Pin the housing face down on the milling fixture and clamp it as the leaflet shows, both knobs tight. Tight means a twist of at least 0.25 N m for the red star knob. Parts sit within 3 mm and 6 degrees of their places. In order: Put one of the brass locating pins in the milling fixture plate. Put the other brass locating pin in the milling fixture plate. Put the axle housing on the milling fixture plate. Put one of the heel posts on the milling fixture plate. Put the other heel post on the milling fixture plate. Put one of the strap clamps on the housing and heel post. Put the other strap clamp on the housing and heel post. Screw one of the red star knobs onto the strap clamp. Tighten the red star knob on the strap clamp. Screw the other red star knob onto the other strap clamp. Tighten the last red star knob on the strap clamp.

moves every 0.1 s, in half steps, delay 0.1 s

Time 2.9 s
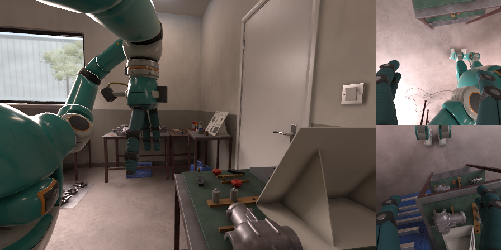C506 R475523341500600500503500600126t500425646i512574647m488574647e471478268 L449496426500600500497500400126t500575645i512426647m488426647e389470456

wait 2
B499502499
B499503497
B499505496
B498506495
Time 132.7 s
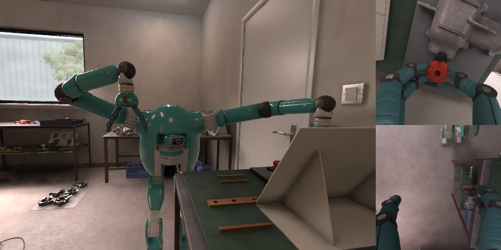C506 R436523436500600500599500514126t500425646i512574647m488574647e367487451 L638553433500600500457499590032t500525646i512475647m488477646e610502503

L497500499t500503500i500497500m500496500
Lt500503500i500496500m500496500
Lt500504500i500497500m500495500
hold
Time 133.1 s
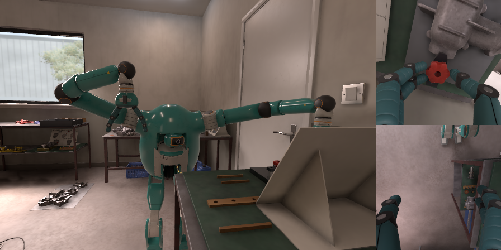C506 R436523436500600500599500514126t500425646i512574647m488574647e366487451 L637553433500600500458500591038t500528646i512472647m488474647e610502503

Lt500501500m500498500
hold
hold
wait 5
L498474501t500508500i500492500m500492500
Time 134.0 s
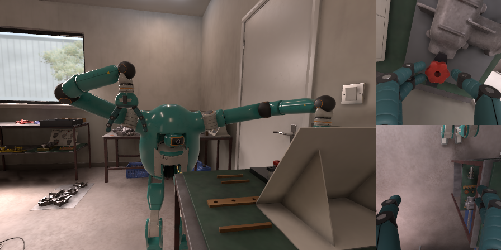C506 R436523436500600500599500514126t500425646i512574647m488574647e367487451 L637553433500600500458500591043t500531646i512470647m488470647e610502503

L492446501t500516500i500484500m500484500
L471424503500502500500t500523500i500477500m500477500
L450418503500506500500t500526500i500473500m500473500
L429424505500508500500t500528499i500472499m500474500
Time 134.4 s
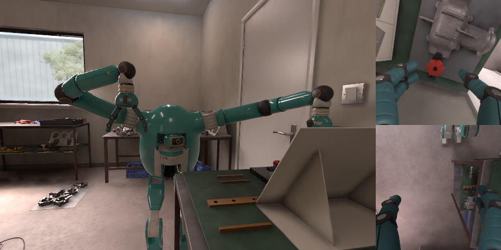C506 R436523436500600500599500514126t500425646i512574647m488574647e367487451 L633541433500600500459500591078t500548646i512453647m488453647e610500503

L412438508500508500500t500522499i500477499m500482500
L402452510500510500500i500487499m500487499
L395464508503510501500i500494499m500492499
L393474509503510501500t500502500i500499500e496486500
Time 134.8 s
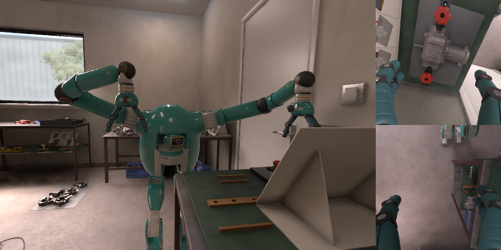C506 R436523436500600500599500514126t500425646i512574647m488574647e367487451 L614528435501600499466501594126t500574646i512427647m488429647e609496506

L395482508501510502500m500498500
L412494508501508502500
L433502506502506504500
L466504501
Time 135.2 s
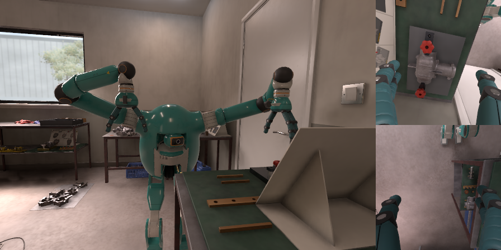C506 R436523436500600500599500514126t500425646i512574647m488574647e367487451 L593525436501600499472501596126t500575646i512426646m488426646e609494505

L491504499
L498502501
hold
hold
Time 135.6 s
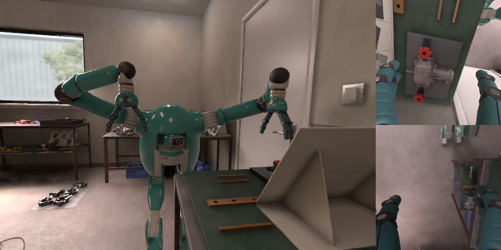C506 R436523436500600500599500514126t500425646i512574647m488574647e367487451 L591525436500600500472500596126t500575646i512426646m488426647e609494505

hold
hold
hold
hold
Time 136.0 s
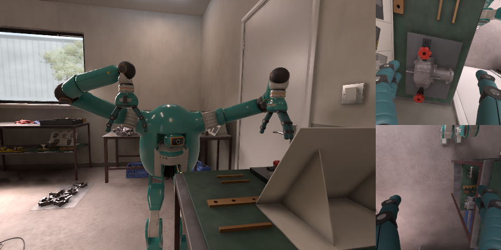C506 R436523436500600500599500514126t500425646i512574647m488574647e367487451 L591525436500600500472500596126t500575646i512426646m488426647e608494505

hold
hold
hold
hold
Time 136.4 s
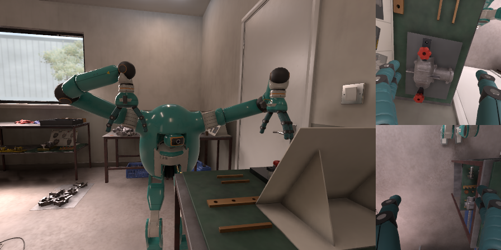C506 R436523436500600500599500514126t500425646i512574647m488574647e367487451 L591525436500600500472500596126t500575646i512426646m488426647e608494505

done
